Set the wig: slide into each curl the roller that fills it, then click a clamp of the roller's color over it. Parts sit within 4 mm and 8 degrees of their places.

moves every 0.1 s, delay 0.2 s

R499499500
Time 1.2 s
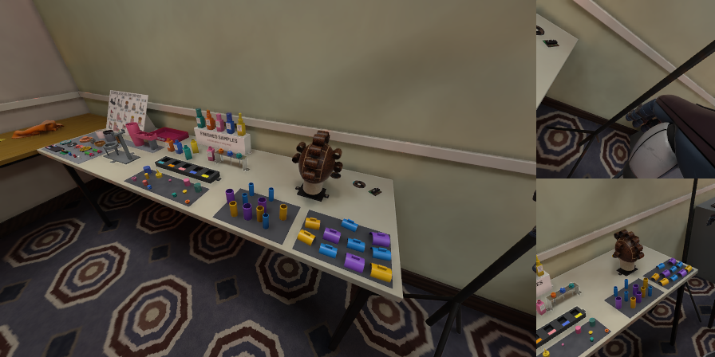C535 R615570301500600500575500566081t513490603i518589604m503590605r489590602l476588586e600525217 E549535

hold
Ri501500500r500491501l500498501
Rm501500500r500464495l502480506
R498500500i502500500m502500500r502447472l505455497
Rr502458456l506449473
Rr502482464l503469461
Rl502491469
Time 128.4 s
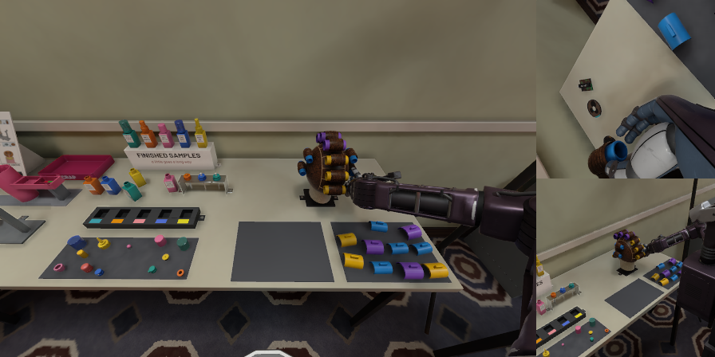C542 R573605371504502600533594497027t512519605i520559605m505560605r491534553l481533547e601555284 E500542

R515512462506508516500l501500501
R515511463507508516500r500500501l500500501
R515511463507508517500l500500501
R515510463506508517500r500499501l500500501
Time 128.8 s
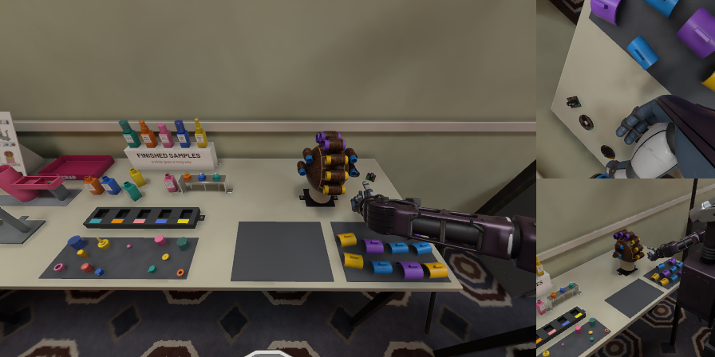C542 R578609358514497599515599501027t512519605i520559605m505559605r491534554l482533548e607558275 E500542

R516510462505509516500
R515509462505509516500
R516508461505509516500
R516507460505510516500
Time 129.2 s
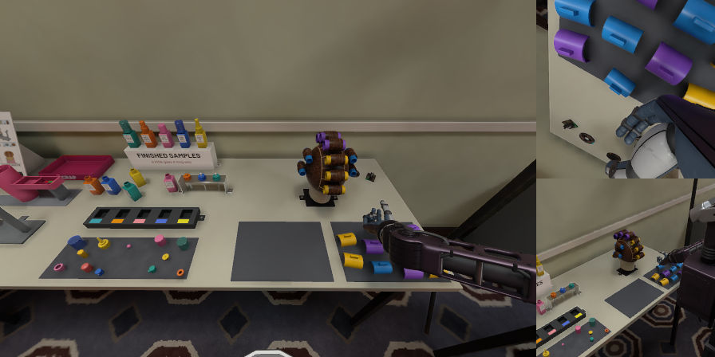C542 R586613340529493596489599510027t512519605i520559605m505559605r491533556l482533549e615561257 E500542

R516506460505510516500
R515505461504510516500
R515504460503510517500
R515504460502510516500
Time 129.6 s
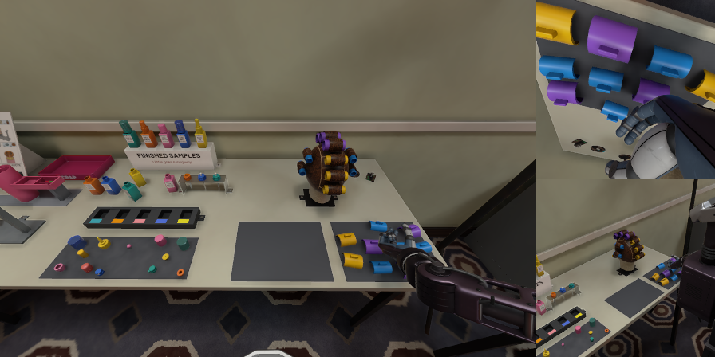C542 R593616325542495591471594519027t512519605i520559605m505559605r491533556l482533549e618560245 E500542

R514505461502511516500
R513506462501512516500
R512508464500512516500e495494465
R511510467500512515500e494497467
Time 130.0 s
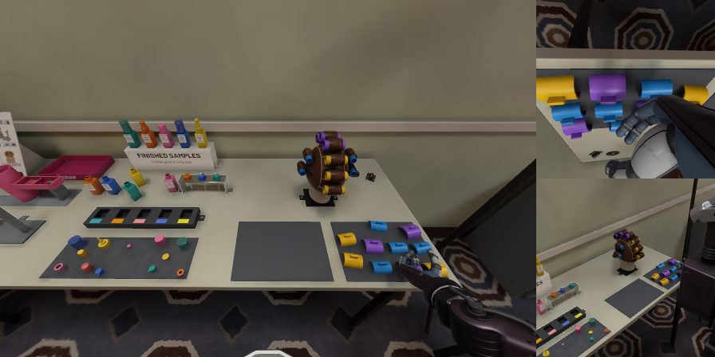C542 R600619306557505582451582529027t512519605i520559605m505559605r491533556l482533549e618553226 E500542

R509514472499512514500e495499478
R508519475498513514500e498496493
R506524480498514514500e502497507
R505528484498514514500e504499518
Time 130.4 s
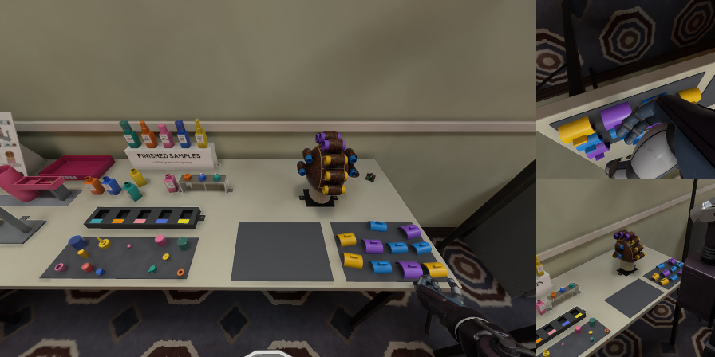C542 R604624295567517572442572537027t512519605i520559605m505559605r491533556l482533549e616553217 E500542

R503532488498514513500e505506528
R501536491499514512500e506512535
R499541492499515512500e504519540
R497545492499516513500
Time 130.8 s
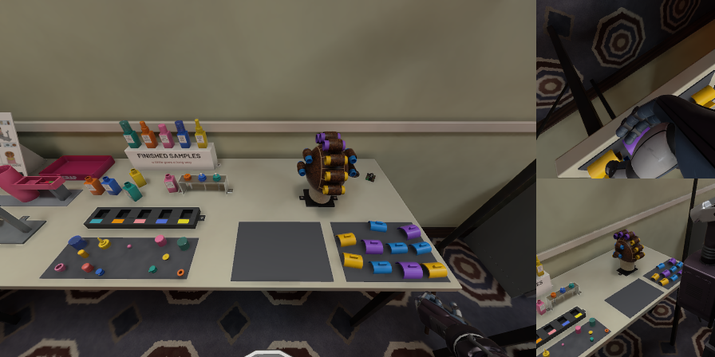C542 R607637288575533557437562547027t512519605i520559605m505559605r491533556l482533549e617553224 E500542

R496548493499516512500
R494550493500516511500e493537536
R493550492501515510500
R492547490501514509500
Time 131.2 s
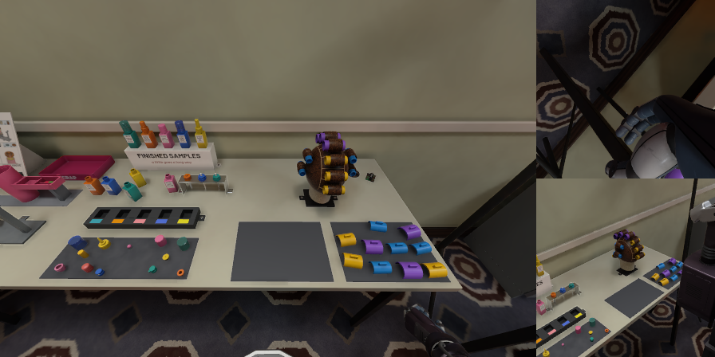C542 R606659284579548538440550563027t512519605i520559605m505559605r491533556l482533549e617567245 E500542

R492539493501512507500
R493531494501509506500
R496521496501506504500
R497512498501504502500
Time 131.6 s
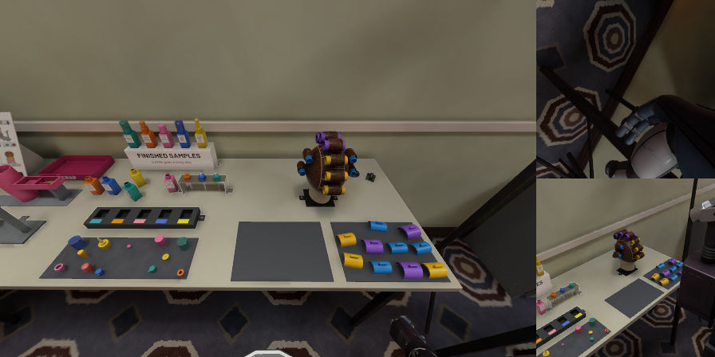C542 R603677280579556525447542573027t512519605i520559605m505559605r491533556l482533549e612581252 E500542

R498506499500502501500
hold
hold
R499499500
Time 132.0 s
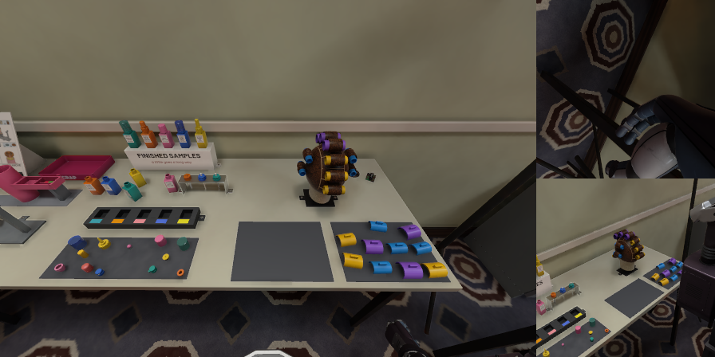C542 R603680279579557523449541575027t512519605i520559605m505559605r491533556l482533549e610584253 E500542

hold
hold
hold
R500499501
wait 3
R499498500
R499495500e501496496
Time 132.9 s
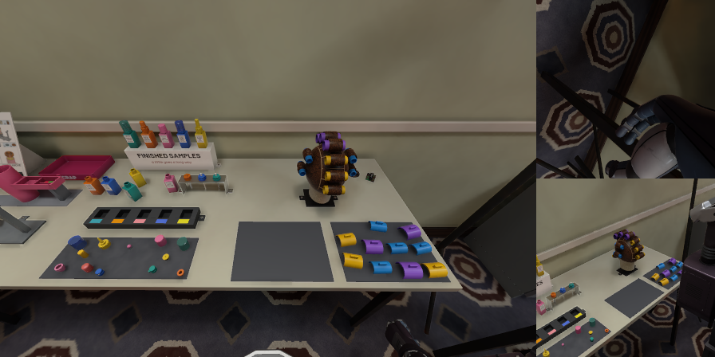C542 R603680279579557523448541575027t512519605i520559605m505559605r491533556l482533549e610584253 E500542

R500490500e500491496
R500486500e500485499
R499481500e500481500
R499477500e501478499
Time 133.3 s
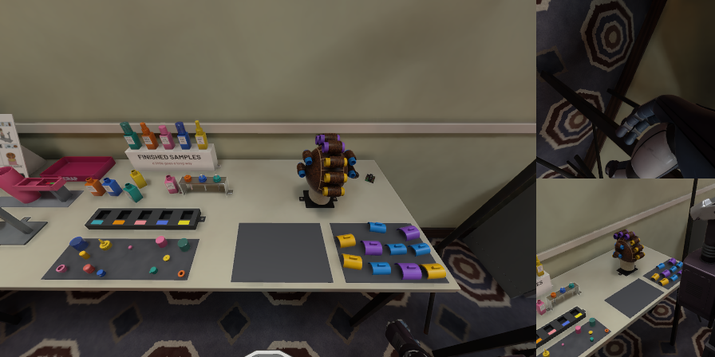C542 R603680279579557523449541575027t512519605i520559605m505559605r491533556l482533549e611585252 E500542

R500472500e502474498
R500473500e502474499
R499477500e500477500
R499477501e500478500
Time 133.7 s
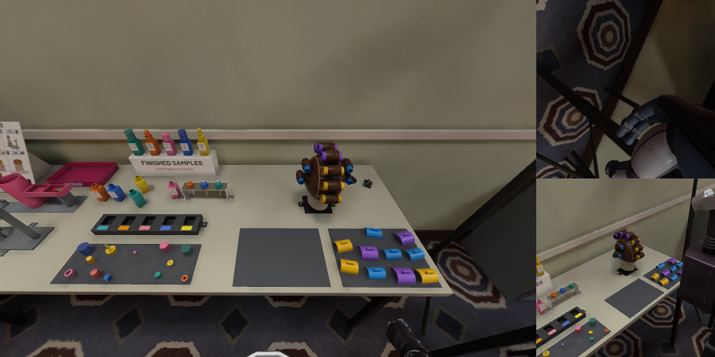C542 R603678279579557523449541575027t512519605i520559605m505559605r491533556l482533549e611584251 E500542

R499479500e500479500
R499480500e500480500
R499481500e499481500
R499477501e500478500
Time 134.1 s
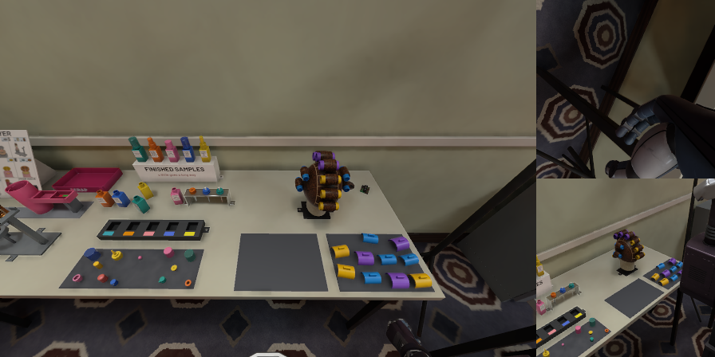C542 R603678279579557523448541575027t512519605i520559605m505559605r491533556l482533549e611583251 E500542

R499477500e500477500
R499478500e500478500
R499479500e500479500
R499478500e500479500
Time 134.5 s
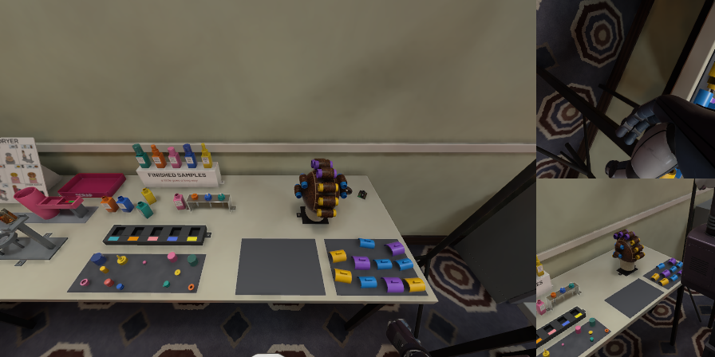C542 R603678279579557523448541575027t512519605i520559605m505559605r491533556l482533549e611584251 E500542

R500477500e500478500
R500479500e500479500
R499480500e500480500
R499480500e500480500
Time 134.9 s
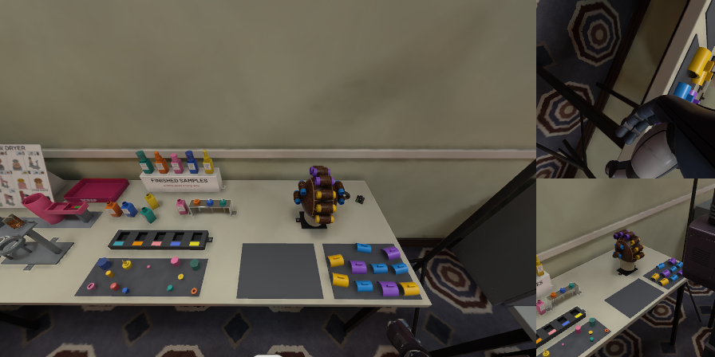C542 R603678279579557523449541575027t512519605i520559605m505559605r491533556l482533549e611582251 E500542

R499479501e500479500
R499479501e500479500
R499480500e500480500
R499480500e500480500
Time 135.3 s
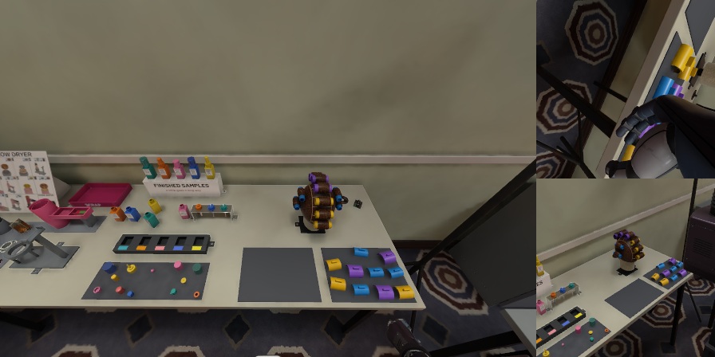C542 R603678279579557523448541575027t512519605i520559605m505559605r491533556l482533549e611582252 E500542

R499479500e500479500
R499481500e499480500
R499485500e497483502
R499490500e498489502
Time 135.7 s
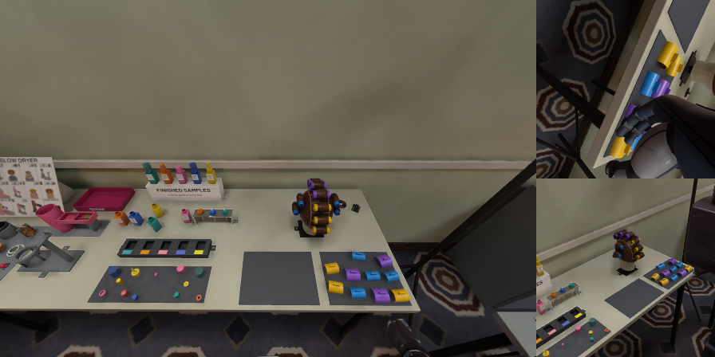C542 R603679279579557523448541575027t512519605i520559605m505559605r491533556l482533549e611583252 E500542

R499495500
hold
hold
hold
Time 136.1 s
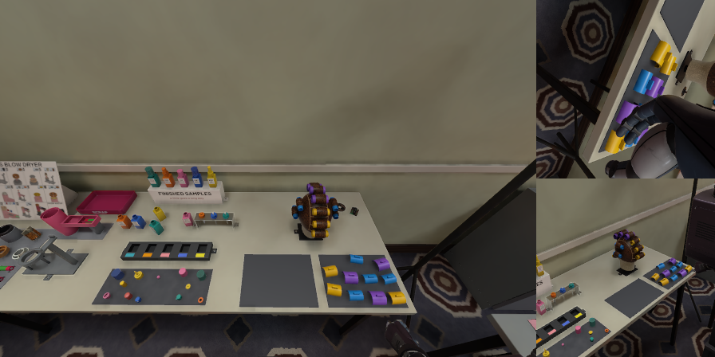C542 R603680279579557523448541575027t512519605i520559605m505559605r491533556l482533549e610584252 E500542

R502499507501504504500t500504500i500496500m500496500
R505499514503508508500t501504499i500498499m500498499
R509499520504511511500t501509498i499496499m500496499r500501498l501500499
R512500523504512513500t500502500i500499500m500499500r500501500l501500501
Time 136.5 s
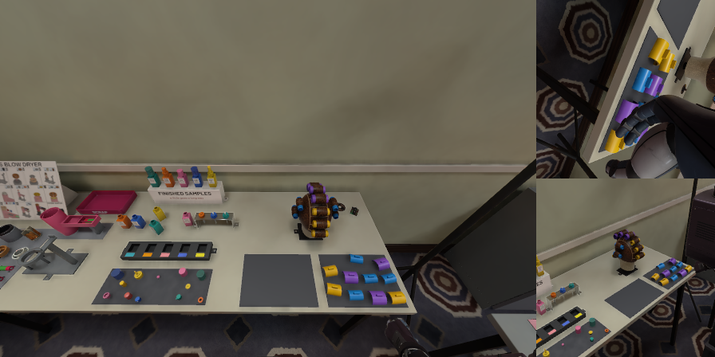C542 R604680282577561520451536579022t512522604i520556605m505557605r491533556l482533549e611583252 E500542

R514500525505513514500t500506499i500497500m500497499r500500499l500500499
R514499524505513514500t501509497i499495499m500495498r500500498l500500498
R513498524505513514500t500501500i499500500m500499500r500500501l500500501
R512499524505514514500t499494502i500502501m500502502
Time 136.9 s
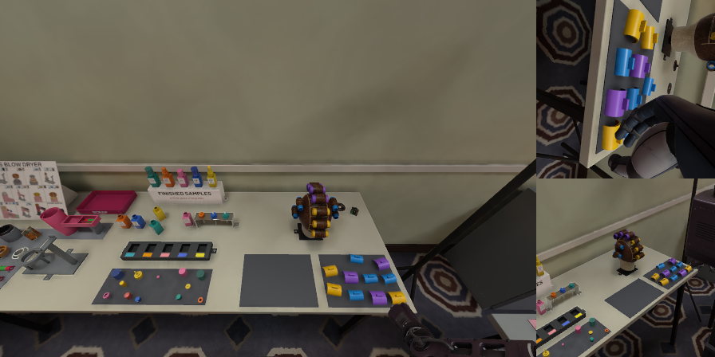C542 R609681291566574511460522589011t513530603i520553604m505553604r492534554l482533548e612580252 E500542

R513499525505514514500
R513499525504513514500
R513500524504513514500
R512502523505513513500
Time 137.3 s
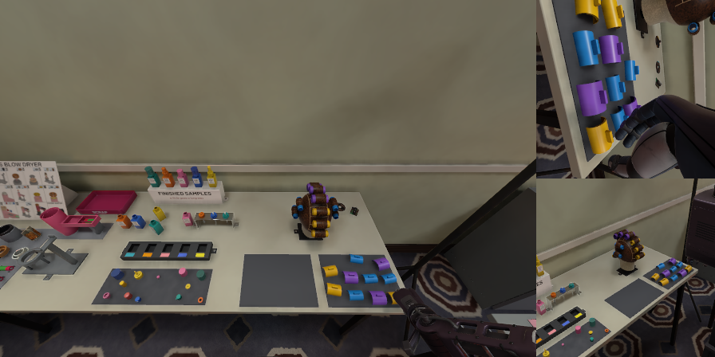C542 R614681301551586505476509597018t512524605i520555605m505555606r492534556l482533550e612579253 E500542

R511508521504512512500
R509513517503510510500
R504514509502506506500
R501511503e493511506
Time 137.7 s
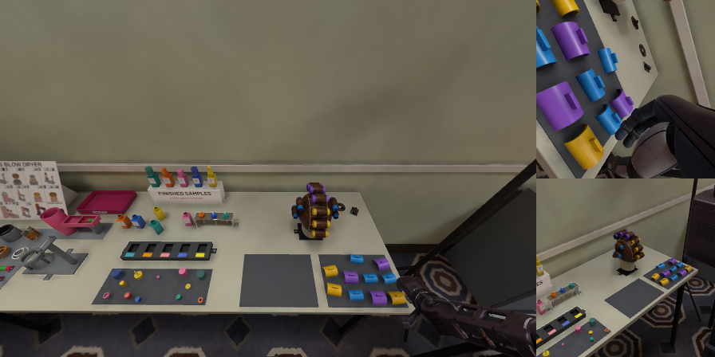C542 R619684309537593502490502599018t512524605i520555605m505555606r492534556l482533550e611581255 E500542

R499506500
hold
hold
hold
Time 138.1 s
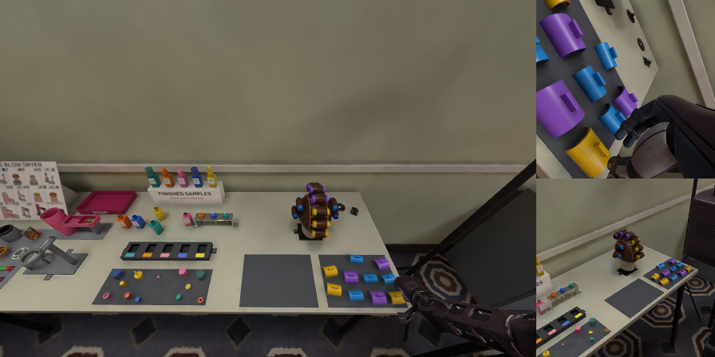C542 R619688311534594502494500600018t512524605i520555605m505555606r492534556l482533550e608586257 E500542

R499507499
R499514499
R499516500
R499512500
R499507500
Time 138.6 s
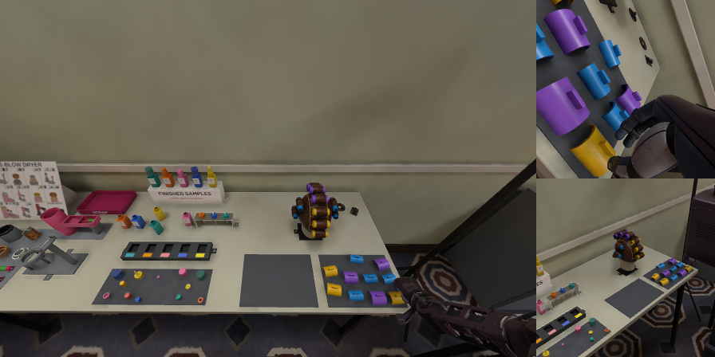C542 R619691310534594502494500600018t512524605i520555605m505555606r492534556l482533550e606589258 E500542

R499502500
hold
hold
Rt500506500i500495500m500494500
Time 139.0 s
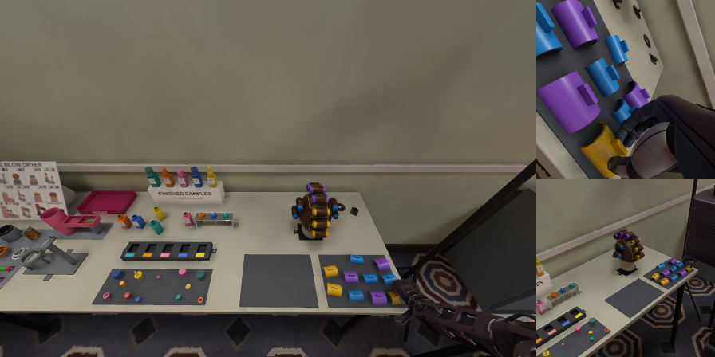C542 R619695310534594502494500600018t512524605i520555605m505555606r492534556l482533550e604593258 E500542

hold
Rt500506500i500494500m500494500
Rt500506500i500494500m500494500
Rt500505500i500494500m500494500
Rt500502499i500498499m500498499
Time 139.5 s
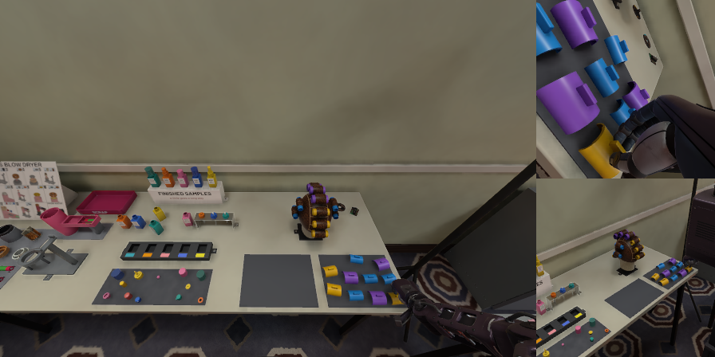C542 R619695310534594502494500600007t512530605i520550606m505549606r492534556l482533550e604593258 E500542

Rt501510496i499495497m500496497r500500499l500500499
Rt502513495r500500497l500500498
R499498500t502514495i499493498m499494497
R498489500t502514495l501500498
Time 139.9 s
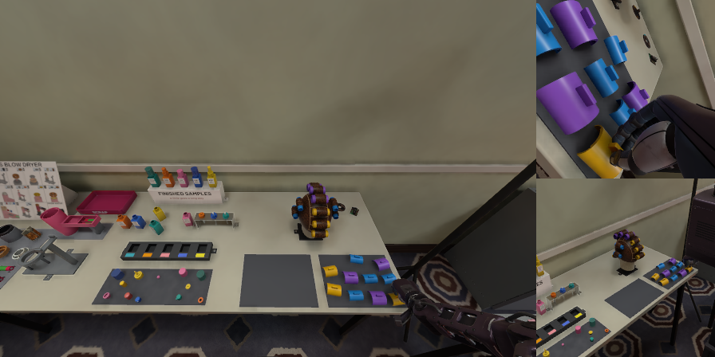C542 R619695311534594502494500600003t512531605i520548605m506546605r492534555l482533550e604593258 E500542

R497478501502499500500t502514495i498491497m499492496r500500498l501500498
R491464507506499500500t502515495r500500498
R483454513510499501500t503516494m500491496r500500498l500500498
R473454518512500501500t503517493i499492497m500491495r500500498
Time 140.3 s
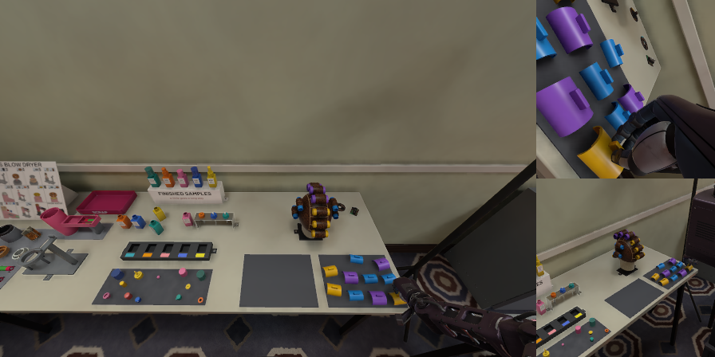C542 R619691311534594503493499600002t512532604i520547606m505546606r492534553l482533547e607589257 E500542

R466458522513500501500t503518493m499490495r500500498l500501498
R462463524513500501500t502519492i498491497r500501498e503490503
R460465526512499501500t502520491i497491496m499489494r500501498
R459467526511500501500
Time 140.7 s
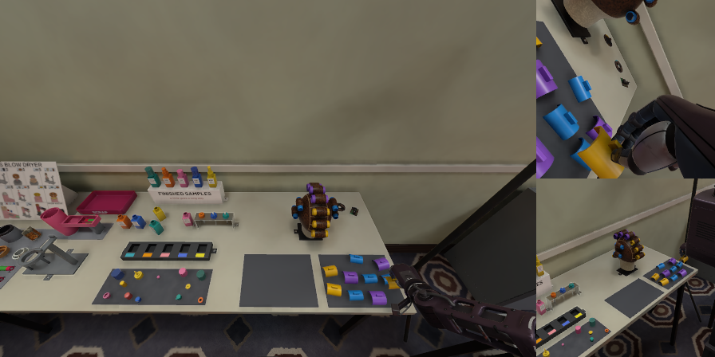C542 R609673318533593518493483598001t513533604i520546605m506546605r492534550l482533545e612579254 E500542

R458468525511500501500t502518493i498492497m500490495r500501498l500501499
R457468525511500501500t502514495i499493498m498492496
R457468524510500501500t502516494i499493497l500501499
R457469524510501501500t501515494r500501499
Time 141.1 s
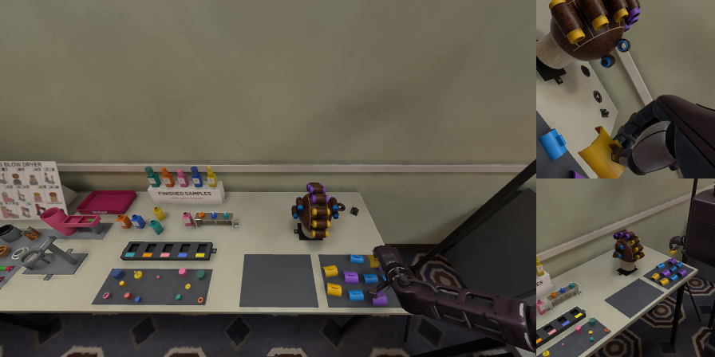C542 R593658329532589533493467594000t512533604i519546605m507546605r492535548l482534544e611578257 E500542

R457469525510501500500i499493497e488509522
R457470525509501500500
R457470526509502501500
R458474526509503501500
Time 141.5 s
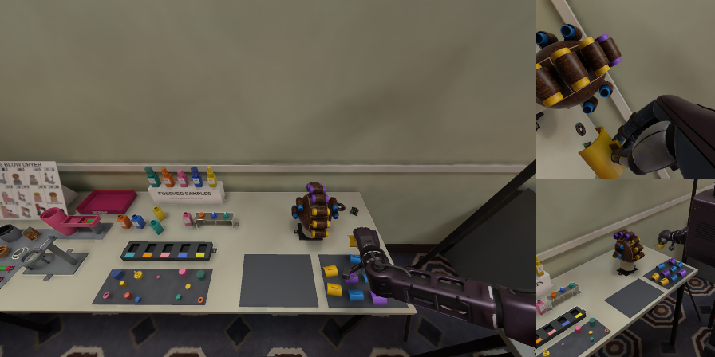C542 R575645340531583545494454589001t512533604i519546605m504546605r492536547l482535543e608581264 E500542

R459478526508503500500
R465486524507503499500
R473493521505503499500e475521515
R484500515503503500500e482519505
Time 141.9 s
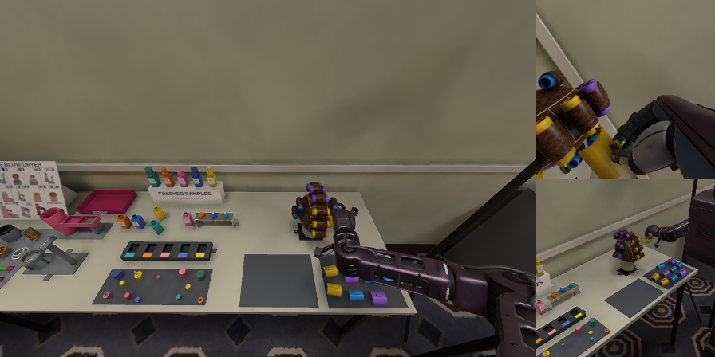C542 R556633352533577555498443582001t512533604i519546605m504546605r492536547l482535543e596589278 E500542

R494505507t502516494m500491495e490513499
R498504503t501515495
R500502500
Rt501515494m500492496
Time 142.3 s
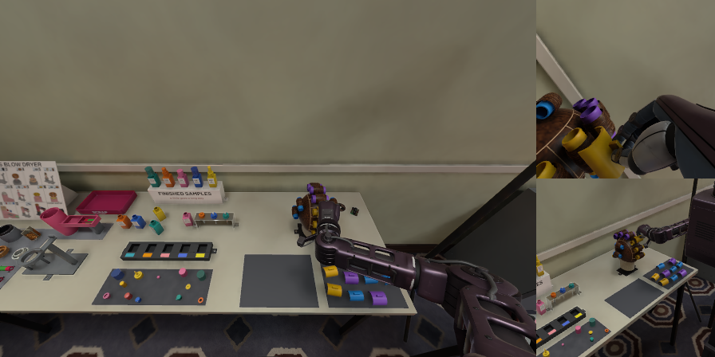C542 R551633358535575556501440580001t512533604i519546605m504546605r492536547l482535543e591595279 E500542

R499500499
hold
hold
hold
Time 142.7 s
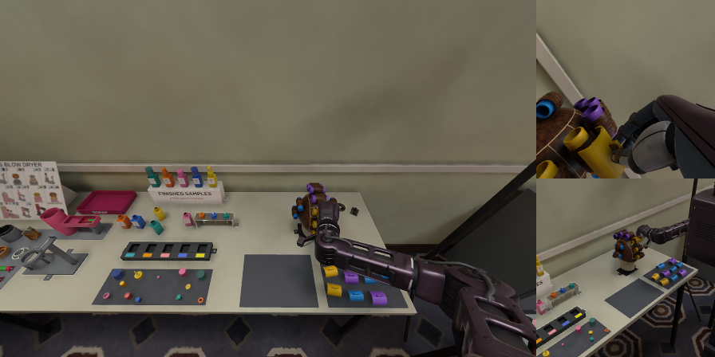C542 R551634358535575556501440580001t512533605i520546605m505546605r492536547l482535543e591595279 E500542

R498499499
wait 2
R499500499
hold
R499501499502498500500
R500502499506496501500e504507489
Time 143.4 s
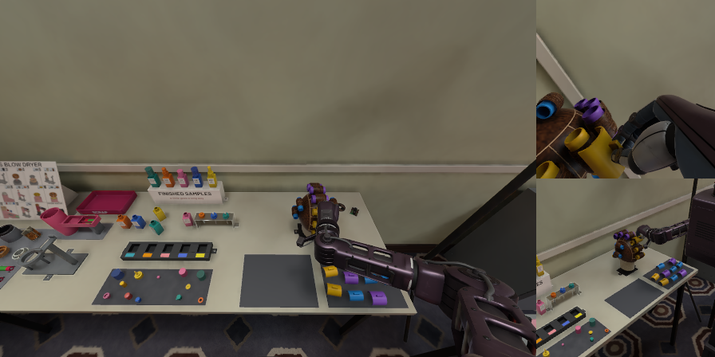C542 R551634358535575556501440580001t512533604i520546605m505546605r492536547l482535543e591595279 E500542

R500503499509494502500
R501503499511494502500
R500505502509495501500
R499509506
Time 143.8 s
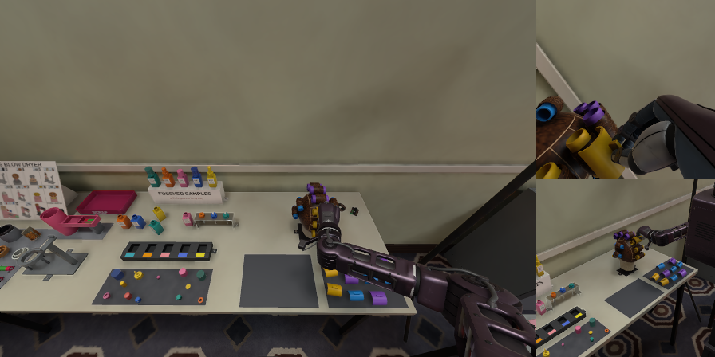C542 R551635358531571563498434575001t512533604i520546605m505546605r492536547l482535543e592597276 E500542

R498511508501499500500
R498509507
R499509506
R499509506
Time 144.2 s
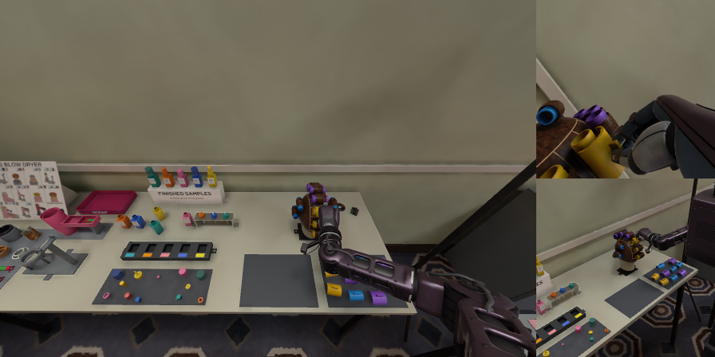C542 R551638360527566570495429570001t512533604i520546605m505546605r492536547l482535543e590599275 E500542

R499511508t502516493m499490494
R500511508t502518493i499491497m499488494
Rt503521491i498489496
Rm500489495
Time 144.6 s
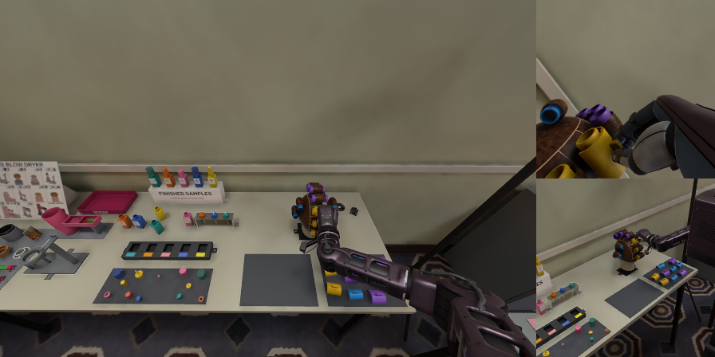C542 R551639363527566571495428569001t512533604i519547605m505546605r492536547l482535543e589601278 E500542

hold
R500507504499500500500
R500500499
R499497497500500500500
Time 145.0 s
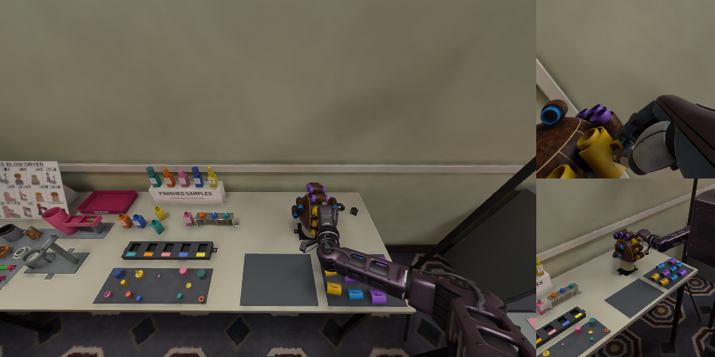C541 R551639364527565571495428569000t511533604i519546605m506546606r492536547l482535543e589601278 E500542

R499497497
R498497497
Rt502517493i499491496m498491495
Rt502519491i498490495m498489494
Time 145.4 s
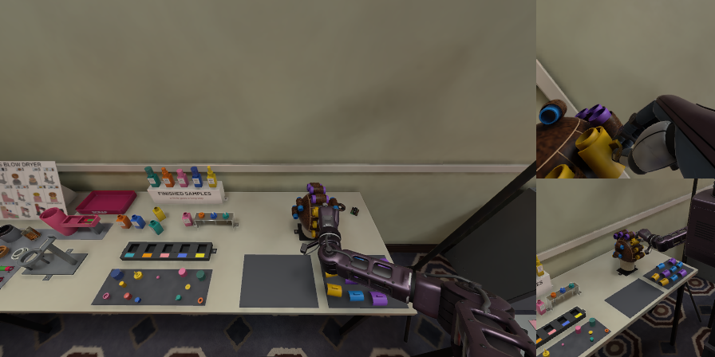C542 R551639360527565571495428569000t512534604i519546606m507546606r492536547l482535543e590600274 E500542

R498499498t502520491
R498501499i498489496
R498501500
Rt502517493i499491497m499490495
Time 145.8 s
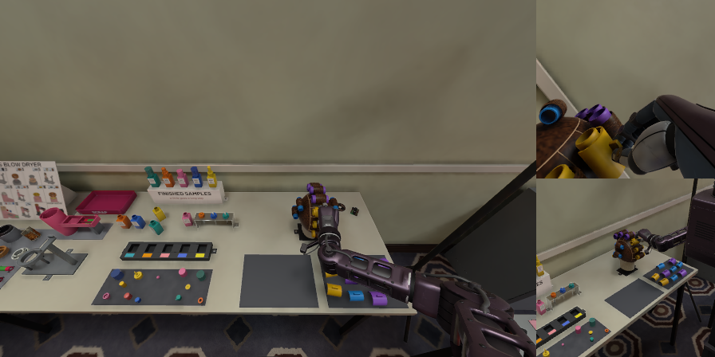C542 R551639361527565571495427569000t512534604i519547605m506546606r492536547l482535543e590600274 E500542

Rt502519492i498490496
Rt502520491i497489495m498489494
hold
Rt501510496i499494498m499494497
Rt501500500i501500500m501500500
Rt501498500i501502500m501502500
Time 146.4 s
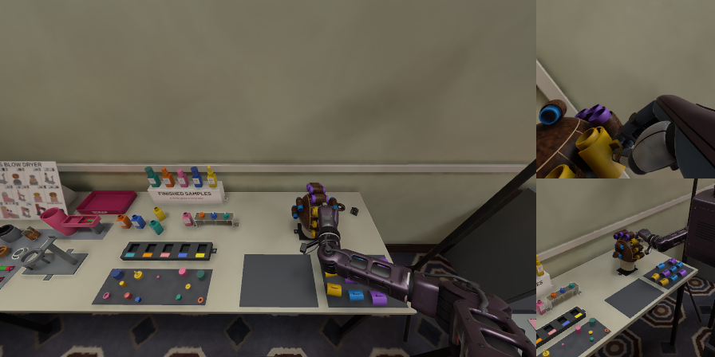C542 R551639361527565571495427569001t512533604i520547606m506547606r492536547l482535543e589601275 E500542

Rt500496500i500504500m501504500
Rt501491500i500509500m501509499r500500501l500500501
Ri500508499m499508499r500497503l500498504
Rt500495500i500504499m499504499r500499504l500499503
Rm499500500r500498504l501499504
